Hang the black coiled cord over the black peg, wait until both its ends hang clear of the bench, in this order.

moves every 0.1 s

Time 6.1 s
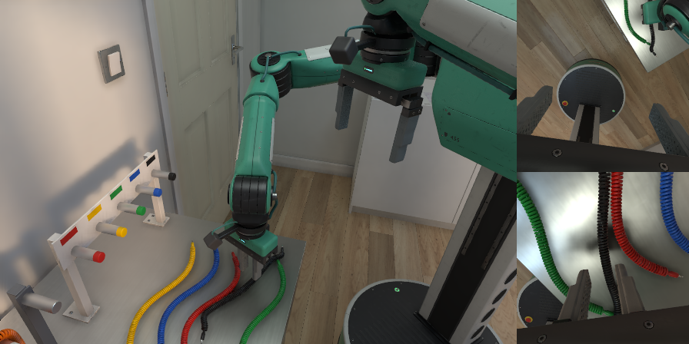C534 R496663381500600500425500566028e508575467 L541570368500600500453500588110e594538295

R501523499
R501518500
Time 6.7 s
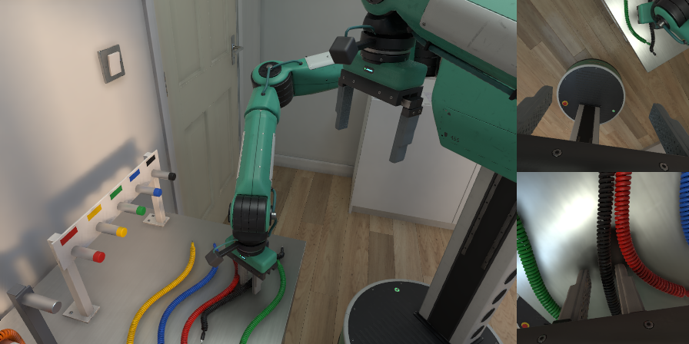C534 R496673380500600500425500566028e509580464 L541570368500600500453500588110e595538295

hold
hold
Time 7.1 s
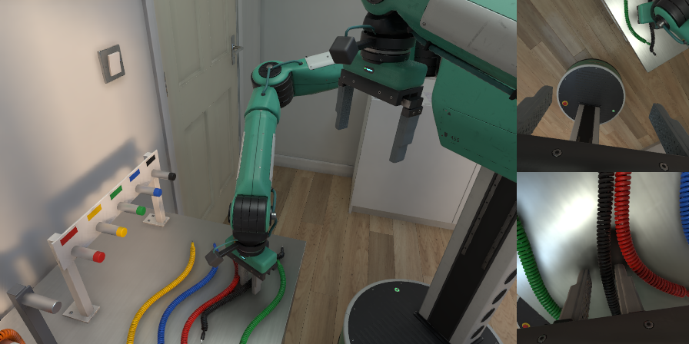C534 R496673380500600500425500567015e509580464 L541570368500600500453500588110e595538295

hold
hold
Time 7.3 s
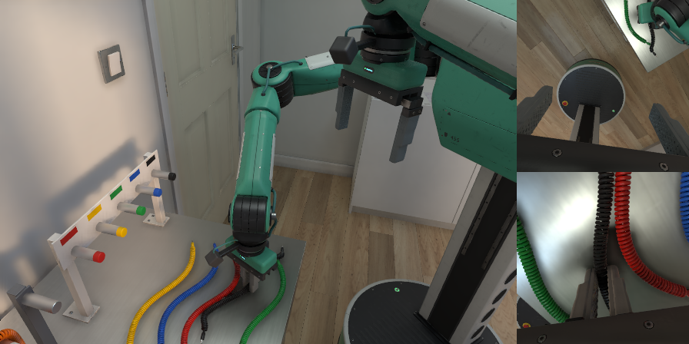C534 R496673380500600500426500567012e509580464 L541570368500600500453500588110e595538295

R500495501
R500489502
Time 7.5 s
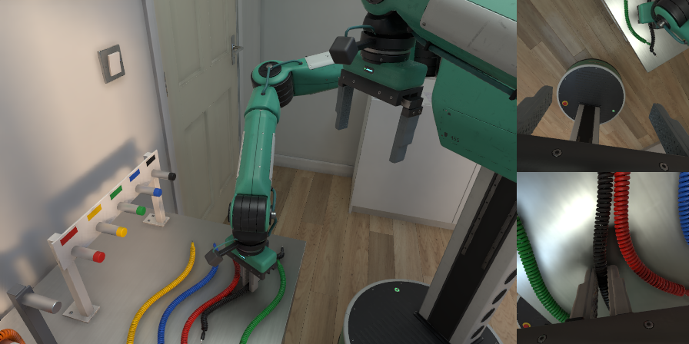C534 R495672380500600500426500567012e509580464 L541570368500600500453500588110e595538295

R499481503
R498475505500499500500
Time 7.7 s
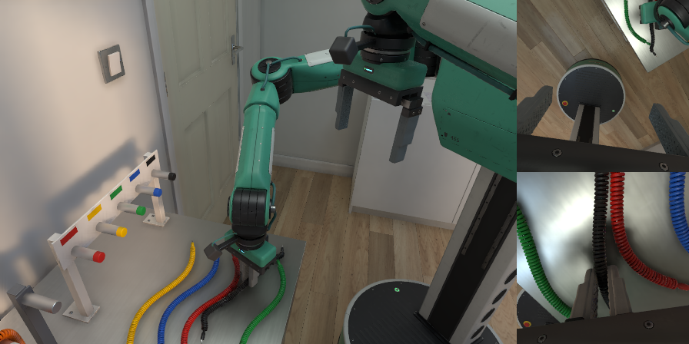C534 R495668381500600500425500567012e509578466 L541570368500600500453500588110e595538295

R496468506500498500500
R496462507501496501500
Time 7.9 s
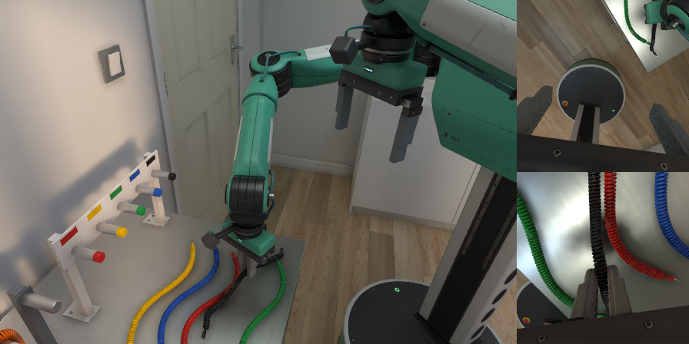C534 R494661383500600500424500565012e508575468 L541570368500600500453500588110e595538295

R495457508501494502500
R493452509502493503500
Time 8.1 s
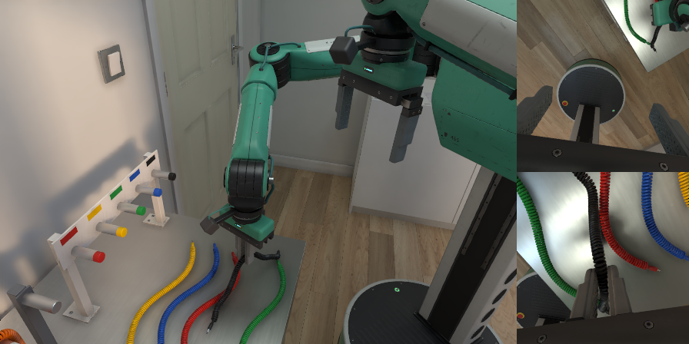C534 R492651384498600501421498561012e507570471 L541570368500600500453500588110e595538295

R491450512502492503500
R488451517502492503500
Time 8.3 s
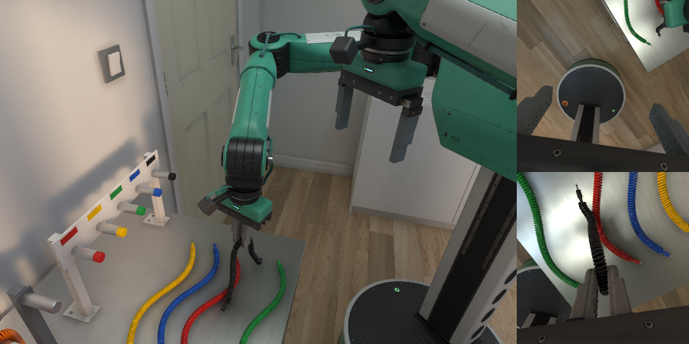C534 R490641387495600502418495556012e507564474 L541570368500600500453500588110e595538295

R483456523502492502500
R478461527502492502500e501478522 Le499501501
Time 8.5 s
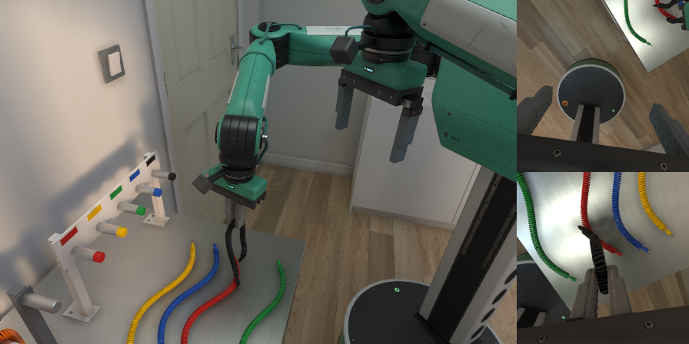C534 R486632392493600503414493551012e507559479 L541570368500600500453500588110e594538295

R475468532502493503500
R473474536502493503500
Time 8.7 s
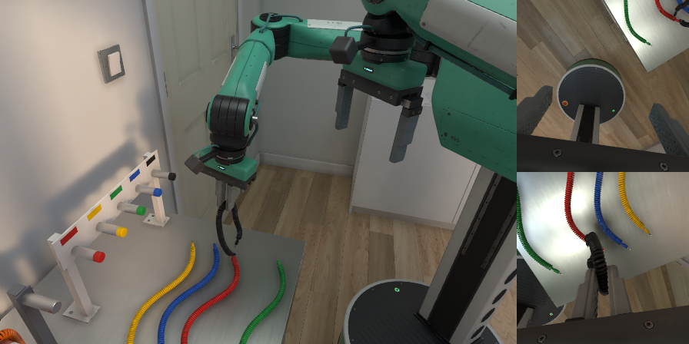C534 R480626399491600503412490547012e507555484 L541570368500600500453500588110e595538295

R470482539502492503500
R469488540502492503500
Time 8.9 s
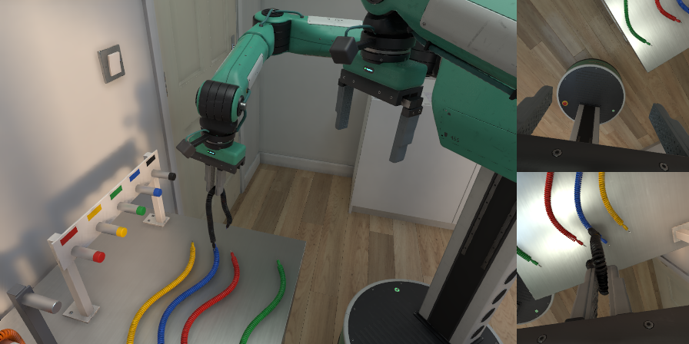C534 R473623408489599504410488541012e509553491 L541570368500600500453500588110e595538295

R471493537501493503500
R473495534501494502500
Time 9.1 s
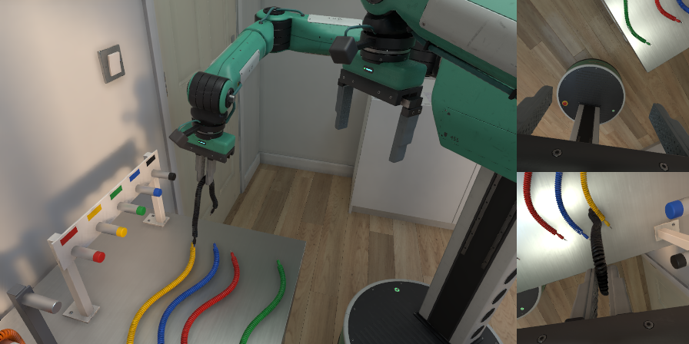C534 R467622415487599504408486536012e510553497 L541570368500600500453500588110e595538295

R477496529501494502500
R481496525502495502500
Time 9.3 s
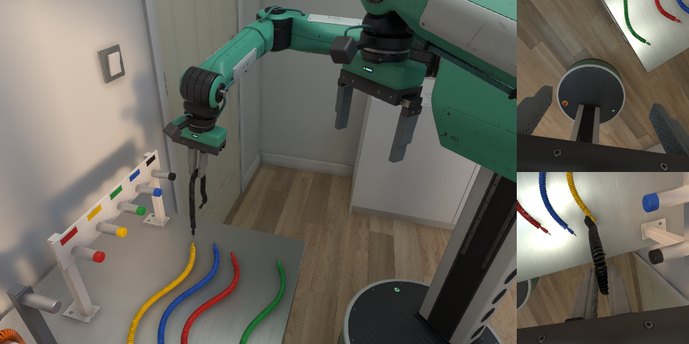C534 R462621421486599504407485532012e511553501 L541570368500600500453500588110e595538295

R486497519501496502500e502496506
R490497514e501496503
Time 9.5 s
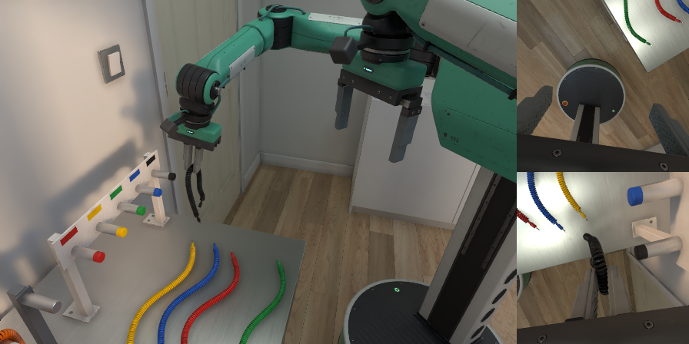C534 R459621425485599504406484530012e512552503 L541570368500600500453500588110e595538295

R494497509501499501500e501499502
hold
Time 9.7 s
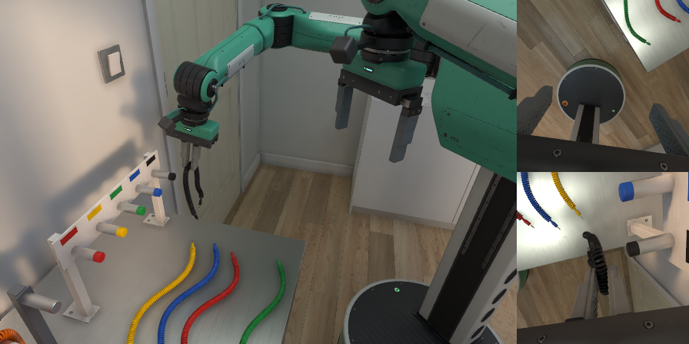C534 R458621427484599505406483529012e512552504 L541570368500600500453500588110e595538295

hold
hold
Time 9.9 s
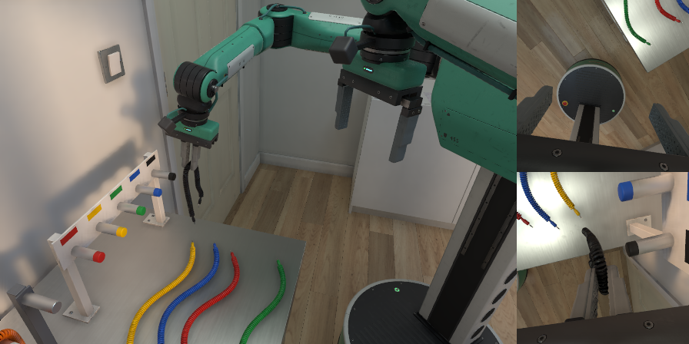C534 R458621427484599505406483529012e512552504 L541570368500600500453500588110e595538295

hold
R502499500
